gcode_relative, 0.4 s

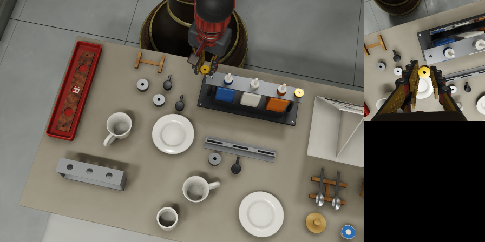R 492 338 200, 1 0 -100, -16 99 0, 22. Camera 965 582 1221, -29 -19 -94, -57 82 0

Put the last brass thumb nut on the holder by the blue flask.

G91 G1 X-14.2 Y11.3 Z0.4 A0.1 B0.3 C11.9 S16.8
